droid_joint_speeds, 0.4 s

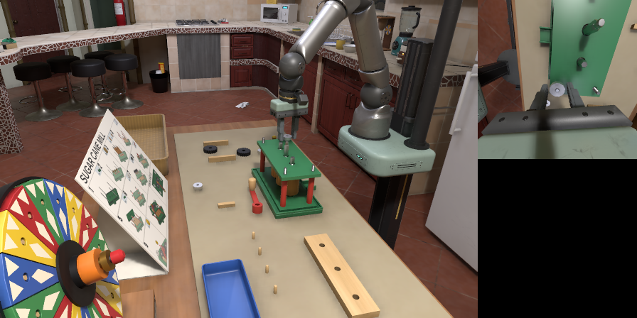R joints -7 19 20 109 -8 53 -69, 466 187 155, 0 1 -100, 99 17 0, 37. Torso joints 506. Base. Camera 854 1173 592, -20 -87 -45, -98 22 1

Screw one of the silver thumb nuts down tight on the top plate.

[0.25, 0.04, 0.32, 0.00, -0.16, 0.02, -1.55, 0.66, 0.000, 0.000, 0.000, 0.000]
